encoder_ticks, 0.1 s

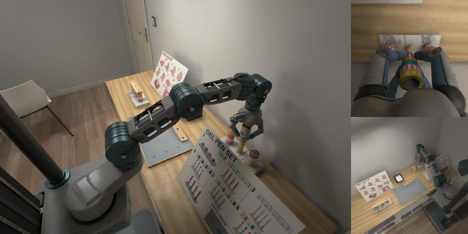R joints -21 29 57 42 1 80 -54, 739 -14 154, 1 0 -100, 70 71 0, 36, tips 0 -27 157, 28 0 157, 0 28 157, -27 0 157. Torso joints 580. Base. Camera 217 -404 757, 31 71 -64, 89 -44 -5
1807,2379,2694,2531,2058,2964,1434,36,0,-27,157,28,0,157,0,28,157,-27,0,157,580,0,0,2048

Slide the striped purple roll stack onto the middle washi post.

1806,2380,2703,2535,2057,2950,1434,21,0,-21,155,18,0,152,1,18,153,-18,0,154,580,0,0,2048
